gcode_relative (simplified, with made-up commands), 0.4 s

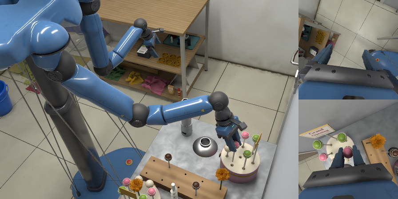R 703 -253 231, 32 -26 -91, -60 -80 2, 28. L 323 499 162, 30 23 -93, -8 -96 -27, 94. Base. Camera 537 -994 1290, -14 68 -72, 99 9 -11

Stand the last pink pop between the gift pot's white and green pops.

T1 G91 G1 X-0.5 Y-1.7 Z-31.7 A0.5 B-0.2 C0.0 S26.8
